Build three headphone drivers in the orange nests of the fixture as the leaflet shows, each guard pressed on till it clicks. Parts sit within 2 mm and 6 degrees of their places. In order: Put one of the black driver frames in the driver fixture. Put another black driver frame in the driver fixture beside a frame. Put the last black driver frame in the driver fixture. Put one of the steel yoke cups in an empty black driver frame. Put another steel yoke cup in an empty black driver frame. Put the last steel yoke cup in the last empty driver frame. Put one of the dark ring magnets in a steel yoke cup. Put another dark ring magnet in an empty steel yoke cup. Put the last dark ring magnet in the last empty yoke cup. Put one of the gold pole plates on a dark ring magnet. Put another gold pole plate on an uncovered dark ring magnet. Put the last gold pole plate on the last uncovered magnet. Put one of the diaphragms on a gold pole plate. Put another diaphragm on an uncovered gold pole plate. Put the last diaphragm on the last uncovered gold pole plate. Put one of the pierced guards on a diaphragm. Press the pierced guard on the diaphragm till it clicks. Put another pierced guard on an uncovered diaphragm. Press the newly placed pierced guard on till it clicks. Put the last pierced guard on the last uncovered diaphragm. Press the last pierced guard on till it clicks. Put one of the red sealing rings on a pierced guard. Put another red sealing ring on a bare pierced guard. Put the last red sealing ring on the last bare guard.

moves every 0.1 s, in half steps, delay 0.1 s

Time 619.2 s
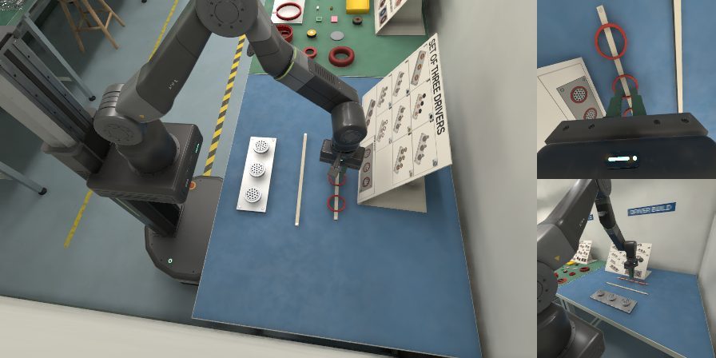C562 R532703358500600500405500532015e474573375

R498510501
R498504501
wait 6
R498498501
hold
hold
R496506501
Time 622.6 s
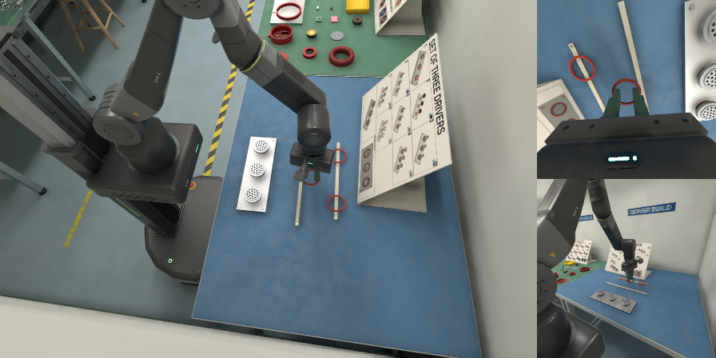C562 R505697353501600500405501533021e459558372

R397498480
R397498480
R399500479
R404502480
R417502485
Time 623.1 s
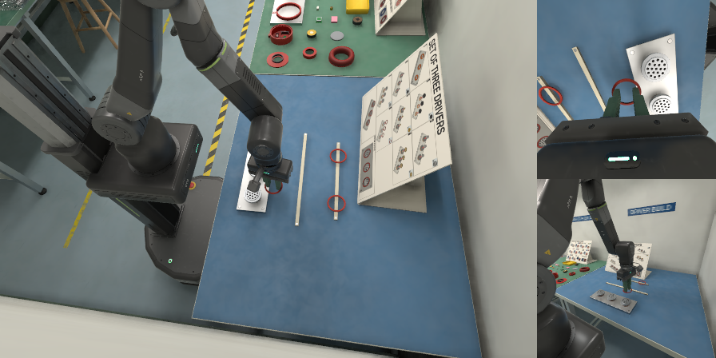C562 R478697348501600500405501533021e450552367

R439504489
R463508493
R485512498
R496510499
hold
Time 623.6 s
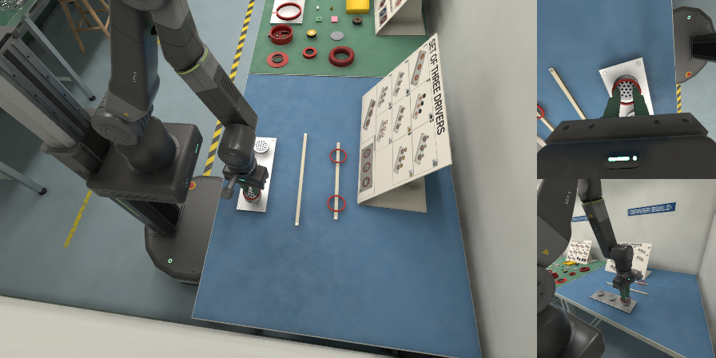C562 R466699346500600500405500533021e450552365

R498500501
hold
hold
R498504501
R498508499
R498510499
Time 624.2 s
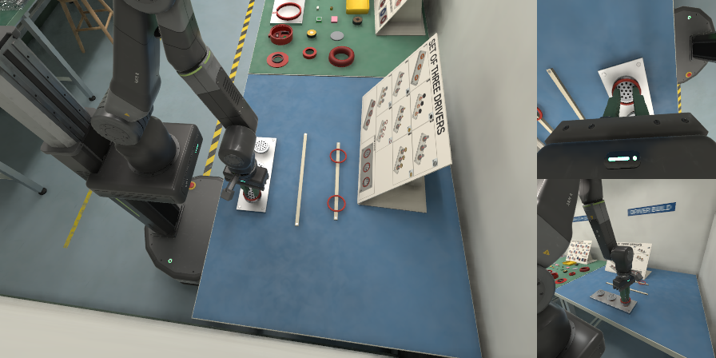C562 R466701345500600500405500533021e451553365

R500506500
R500502500
R498500501
hold
hold
R498500501500500500493
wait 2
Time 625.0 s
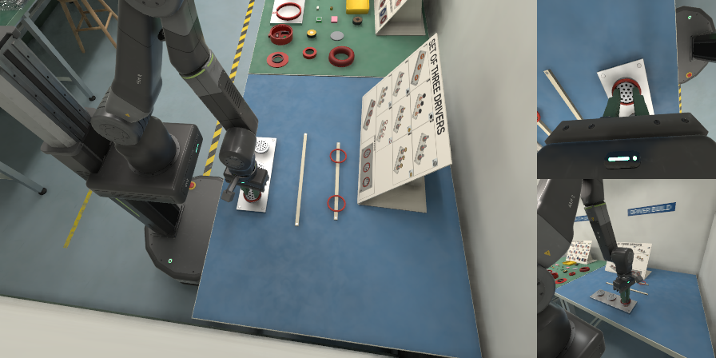C562 R466702345500600500405500533021e452554365

hold
hold
hold
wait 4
R506484500
R518470497
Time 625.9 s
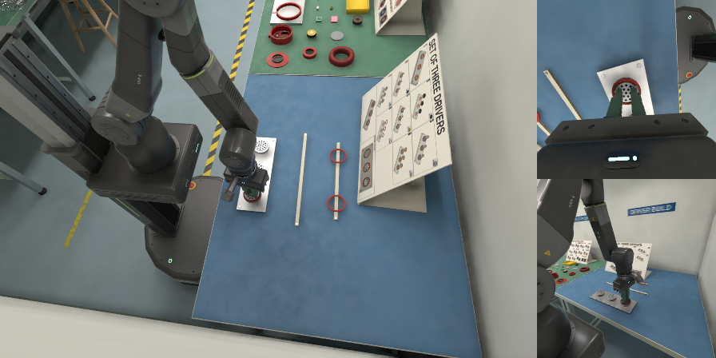C562 R467701345500600500405500533014e451553365

R548474493
R580486491
R600496488
R607498488
R608498488
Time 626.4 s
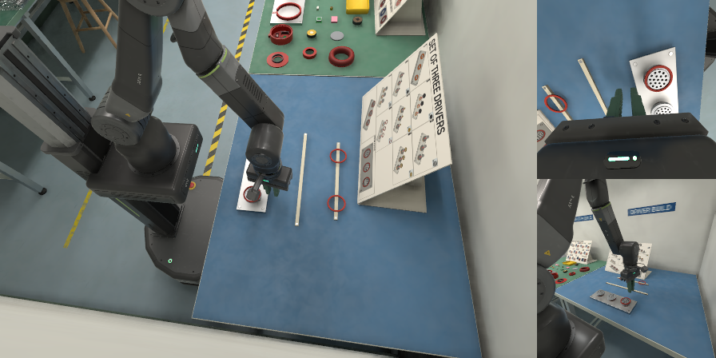C562 R488697343500600500405500533014e455555365

R608498488
R608500486
R608500486
R604506487
R596514489
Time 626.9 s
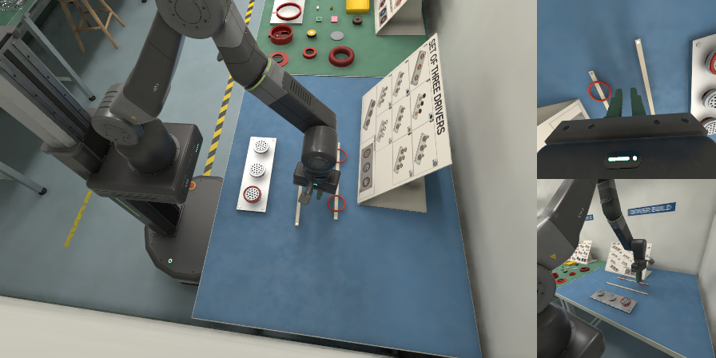C562 R518698339500600500405500533014e467566364

R570524492
R540528495
R516524498
R502518499
R498508501
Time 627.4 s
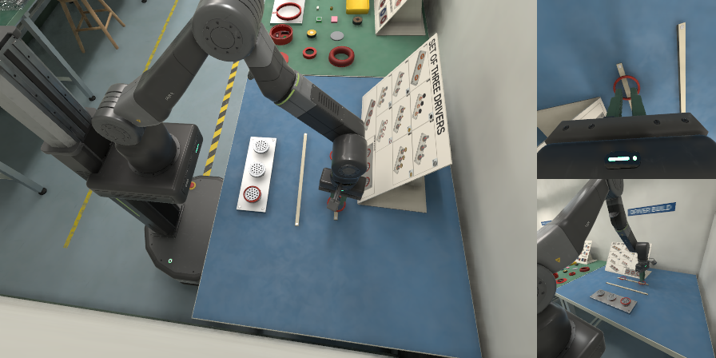C562 R529704338500600500405500533014e474574363

R498502501
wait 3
R498506501
R496514501
R498514501
R498510501
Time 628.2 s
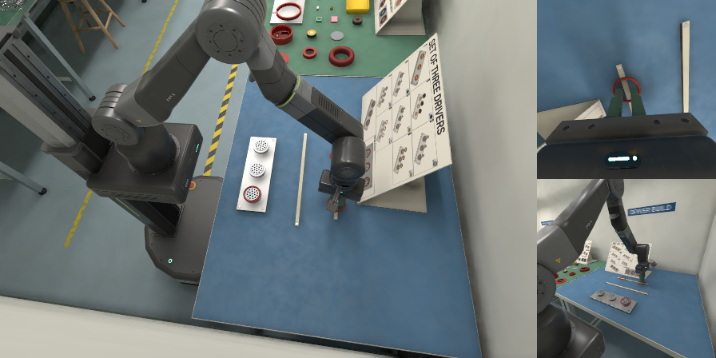C562 R528707338500600500405500533014e476576363

hold
hold
hold
R498500501500500500510
hold
hold
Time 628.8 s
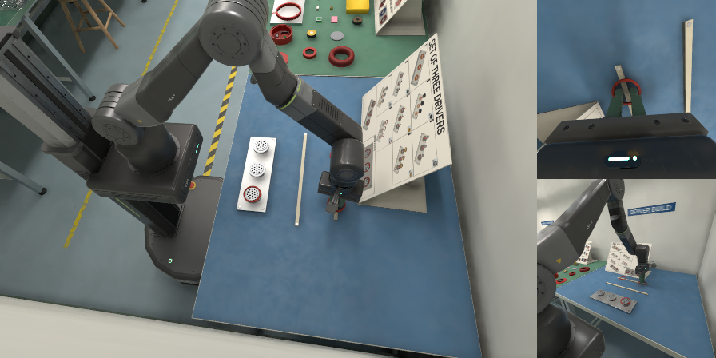C562 R528708338500600500405500533014e476577363

hold
hold
hold
R498488501
R498470501
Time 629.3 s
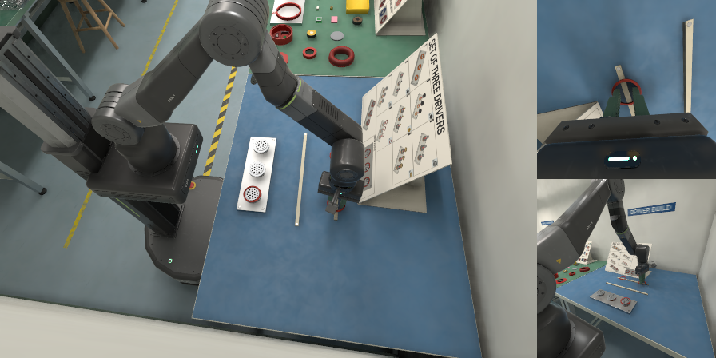C562 R528708338500600500405500533021e476576363

R487458506
R465454518
R442460530
R422474540
R409488545
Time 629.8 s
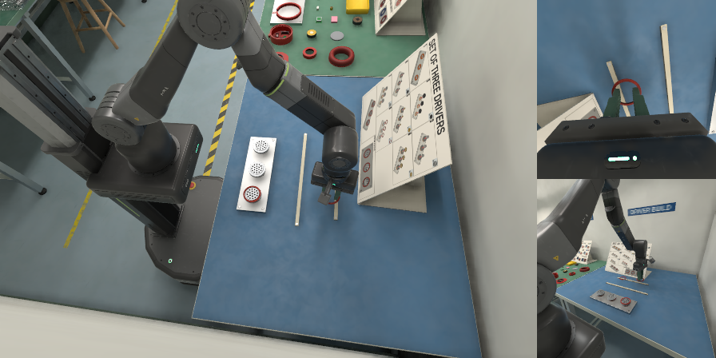C562 R520698342500600500405500533021e466565366

R405496546
R405498546
R407500548
R407498548
R405498546
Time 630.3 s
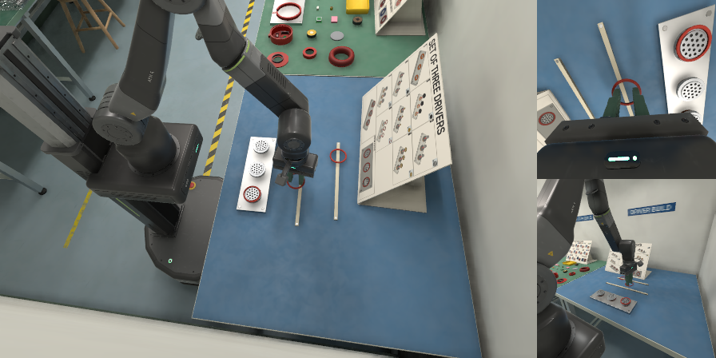C562 R494697355500600500405500533021e455555374

R407500546
R412502544
R425502537
R445504525
R467508515
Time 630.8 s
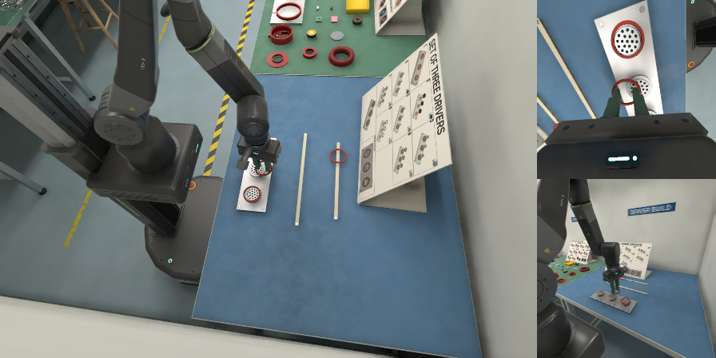C562 R472697366500600500405500533021e449550381

R485512506
R496510501
R498506501
hold
hold
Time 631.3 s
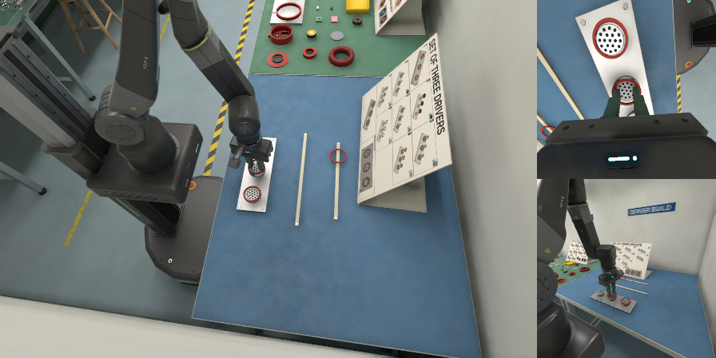C562 R469700367500600500405500533021e450552382

hold
R499502498
R499508498
R498510501
R498506501
R498502501
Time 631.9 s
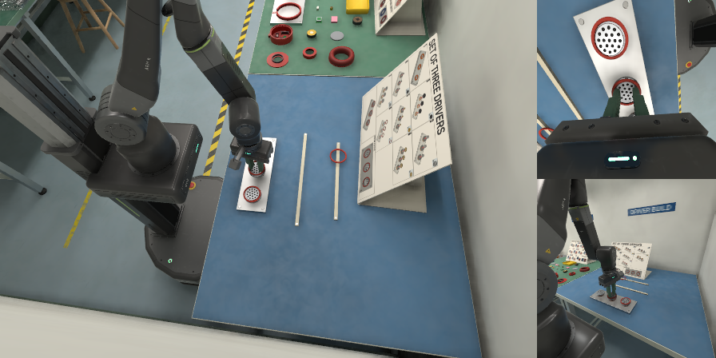C562 R469701367500600500405500533021e452553382

hold
hold
R498500499500500500493
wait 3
R500498500
hold
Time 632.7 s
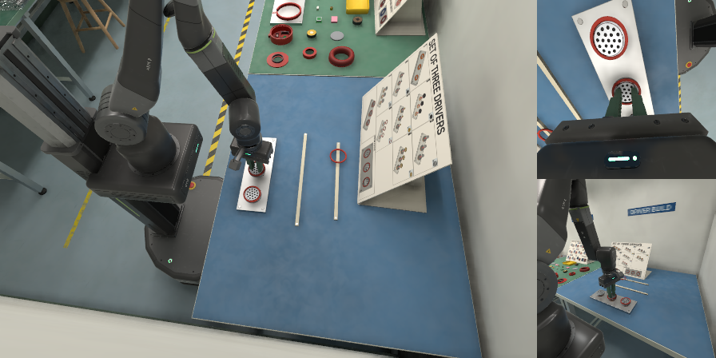C562 R469702367500600500405500533014e453553382

hold
hold
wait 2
R502486501
R511472503
R539474506
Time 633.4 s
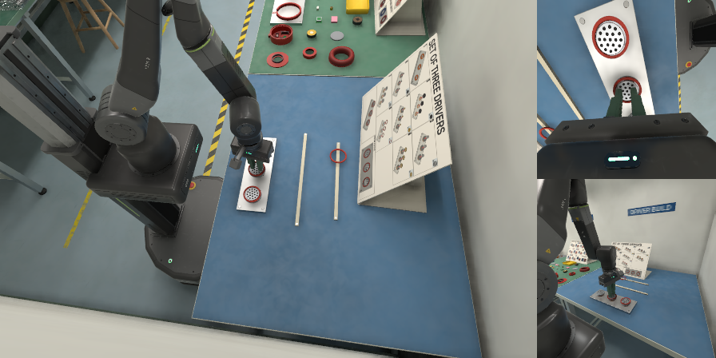C562 R471699367500600500405500533014e450551382

R567486511
R589494515
R598498517
R598500519
R598498519
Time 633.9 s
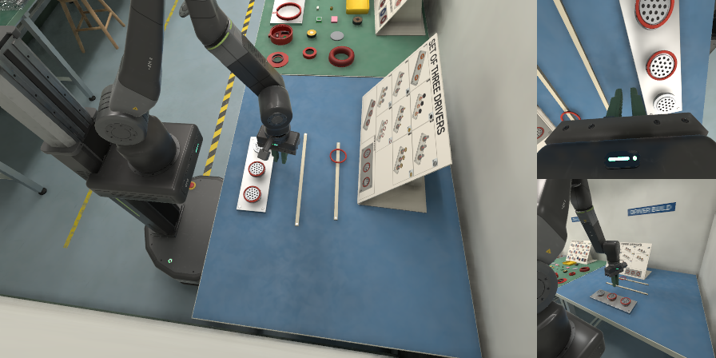C562 R494697371499600500405500533014e455555384

R598498517
R598500517
R598500517
R598500517
R591508517
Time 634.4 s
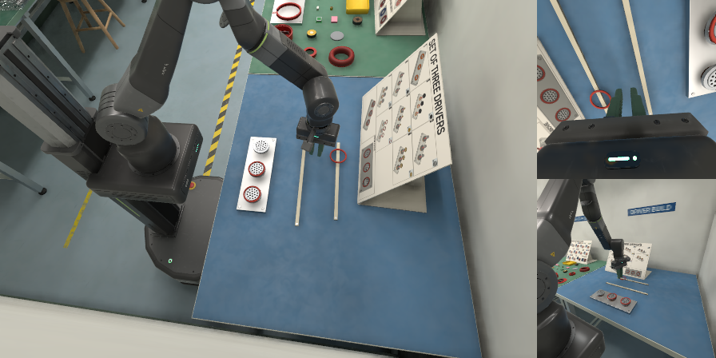C562 R521697376499600500405499533014e466565386

R582516513
R556524510
R530528504
R509522502
R500514500
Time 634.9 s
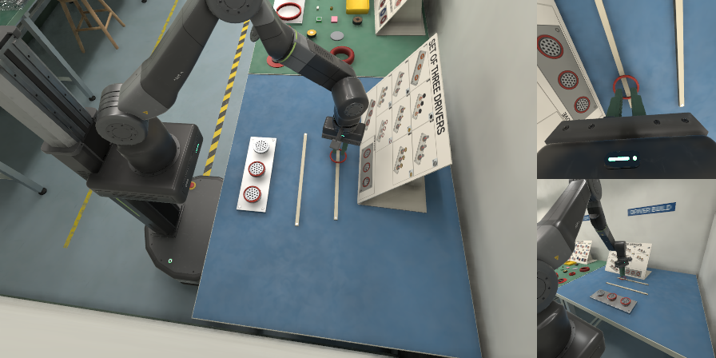C562 R534703379499600500405500533014e475574387

R498506499
R498502499
hold
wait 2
R498506499
R498514499
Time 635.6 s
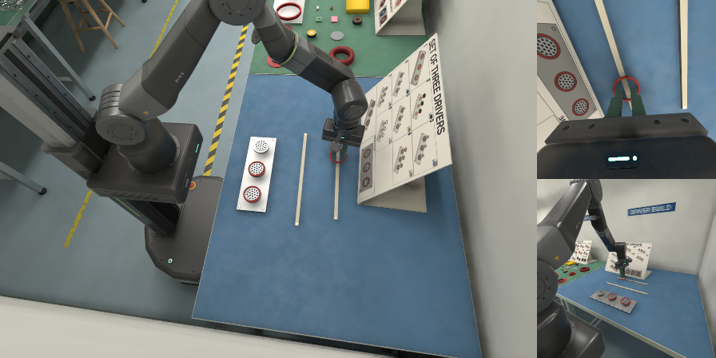C562 R534705379500600500405500533014e475575387

R498516499
R498510501
R498504501
hold
hold
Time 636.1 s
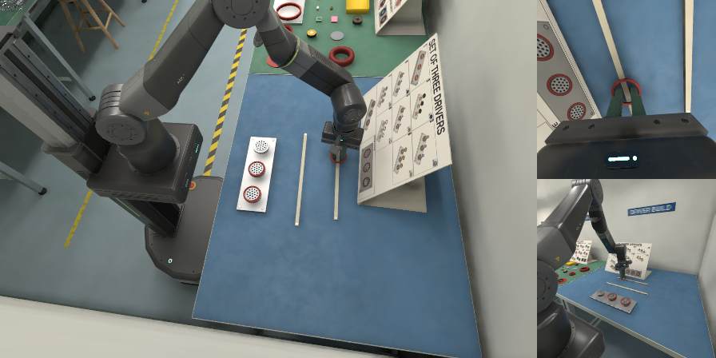C562 R534708379500600500405500533014e476577388

R499498498500500500510
hold
hold
hold
hold
hold
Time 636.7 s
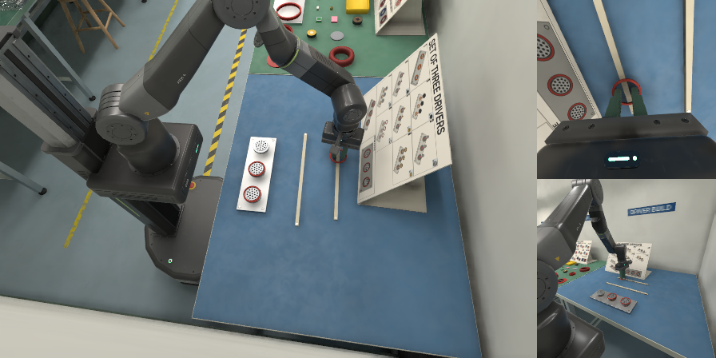C562 R534708379500600500405500533022e477577388

R498496501
R498482501
R494464500
R476454502
R454456506
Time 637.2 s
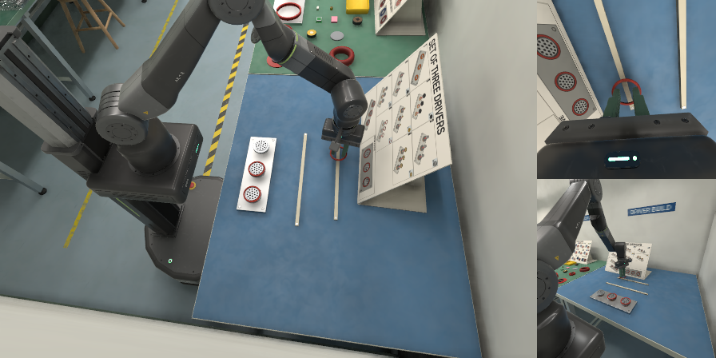C562 R532702379500600500405500533021e473572387

R428468511
R409480516
R401490516
R401496516
R399500517
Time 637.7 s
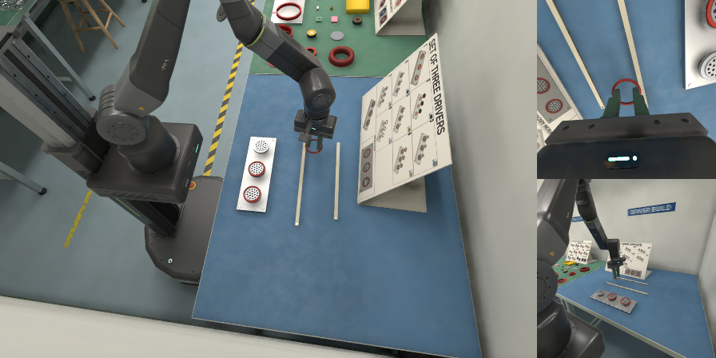C562 R509697383500600500405500533021e460560390

R399500517
R399498517
R400498514
R404500513
R412502513
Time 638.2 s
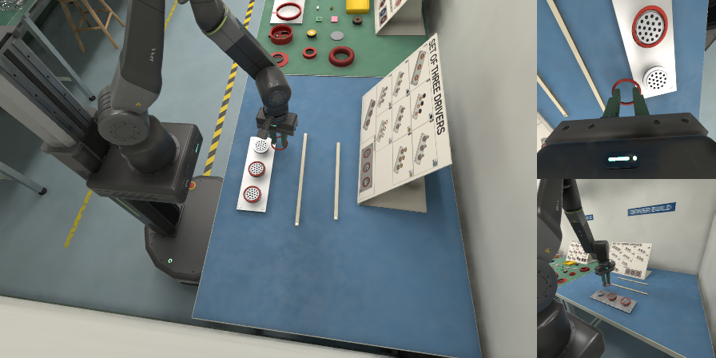C562 R483697387500600500405500533021e449552394

R435504511
R456508508
R478510504
R492510500
R498508499
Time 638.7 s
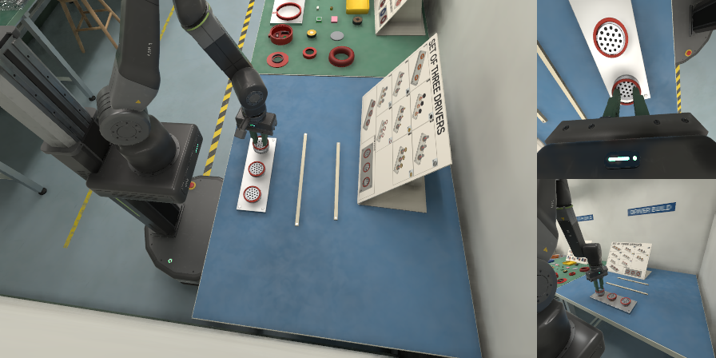C562 R472699389500600500405500533021e447552397

hold
hold
hold
R499502498
R498508499
R498508499
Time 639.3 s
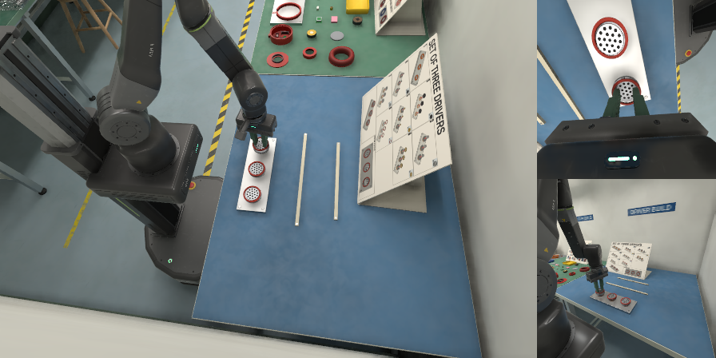C562 R472701389500600500405500533021e449553398

R498506499
hold
hold
hold
R499500498502500499492
hold
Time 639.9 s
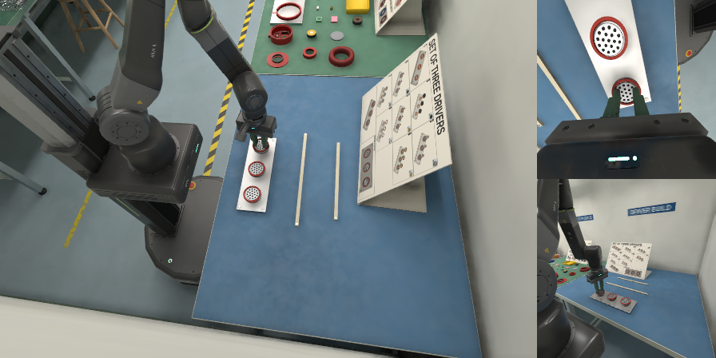C562 R472702389500600500405500533021e450554398

hold
hold
R498496501
R498490501
R498488499
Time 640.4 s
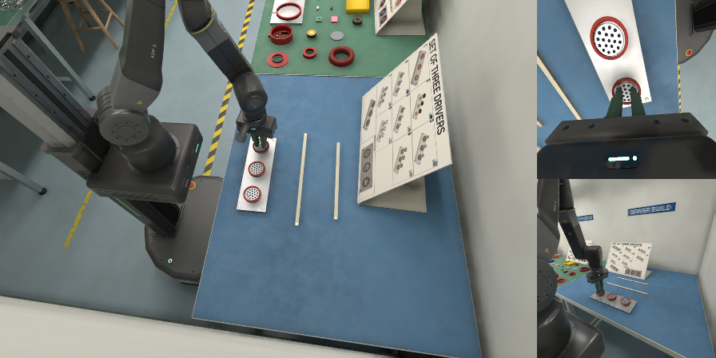C562 R472701389500600501405500533013e449553397

R499490498
hold
hold
hold
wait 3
R498480499499500498540
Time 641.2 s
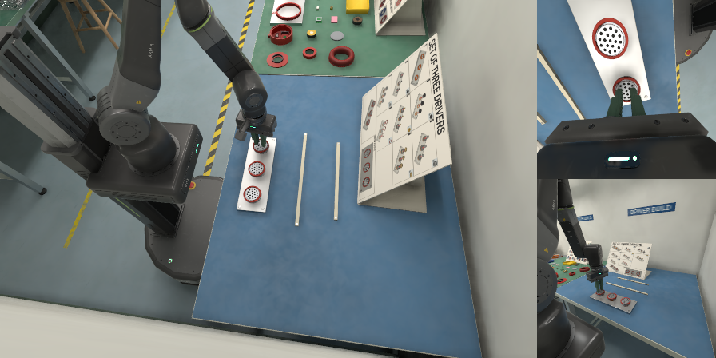C562 R472700389500600501405500533013e448552397

R497458497499500498540
R495436489500500500540
R494422479500500500540
R494418469500500500540
R494424462500500500525
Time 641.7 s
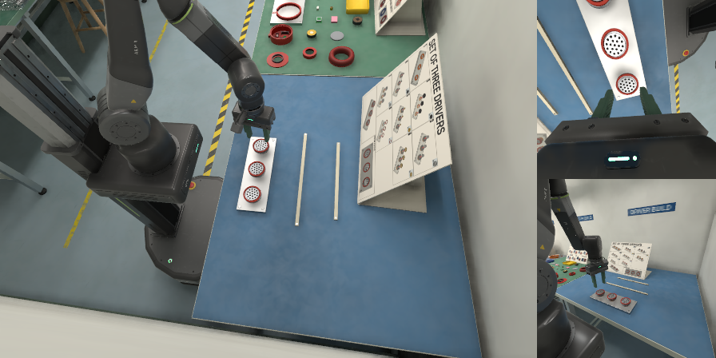C562 R472685386501600500405501532064e430541388

R495442466
R495460472
R497476482
R499486488
R498494494
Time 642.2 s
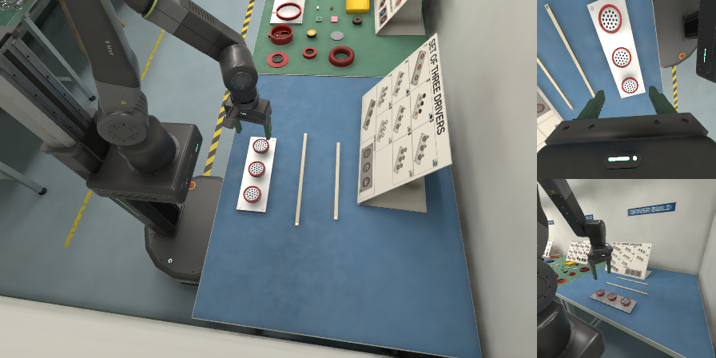C562 R471673378501600501405501532080e419537383

hold
hold
hold
hold
hold
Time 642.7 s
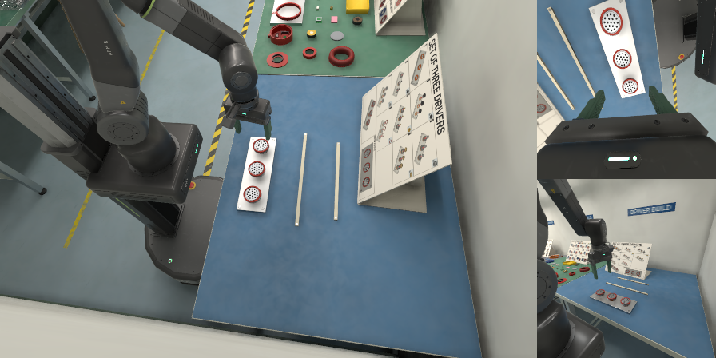C562 R471672378501600500405501532080e418537383

hold
hold
hold
hold
hold
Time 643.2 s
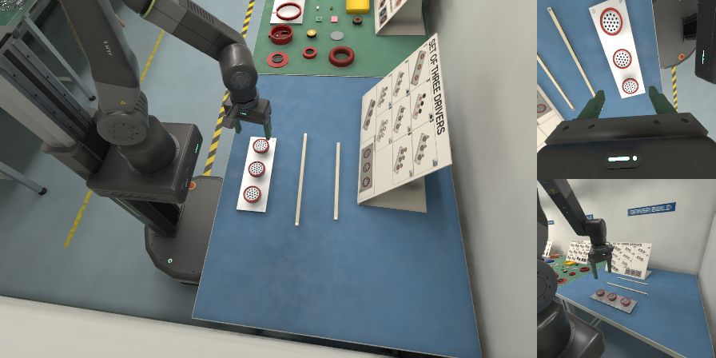C562 R471672378501600500405501532080e418537383

done
